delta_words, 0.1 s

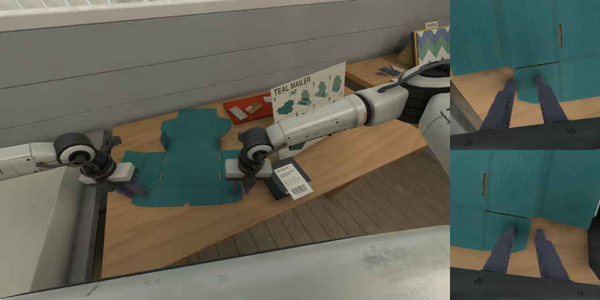R 56 522 225, -6 100 0, 100 6 4, 35. L -317 522 210, 6 100 1, 100 -6 5, 36. Base. Head -8 52. Camera 1336, 0 79 62, 100 0 0

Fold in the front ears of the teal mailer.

R left 12 down 3 tipleft 1 open 1 L right 13 down 4 tipright 1 B500500500
